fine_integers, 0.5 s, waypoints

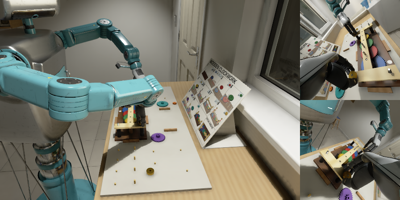R 488 -133 94, 0 0 -100, -18 98 0, 19, tips 15 29 124, 25 62 126, 6 63 125. L 487 137 93, -1 0 -100, -51 86 0, 19, tips 15 -29 124, 24 -64 126, 6 -64 124. Base. Camera 480 -863 564, 5 89 -45, 100 -6 -1
48760,-13349,9353,-2799,31281,-72,1876,1543,2896,12437,2533,6236,12614,604,6308,12496,48658,13715,9348,8263,-30253,-56,1949,1485,-2930,12411,2377,-6377,12571,643,-6382,12417,0,0,0

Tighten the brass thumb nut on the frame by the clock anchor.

48813,-13380,9364,6882,30651,-119,416,1738,4474,11935,2250,5190,12231,605,5830,12305,48627,13624,9453,-1441,-31347,-66,450,1686,-4368,12008,2301,-5450,12294,632,-5977,12253,4,4,0
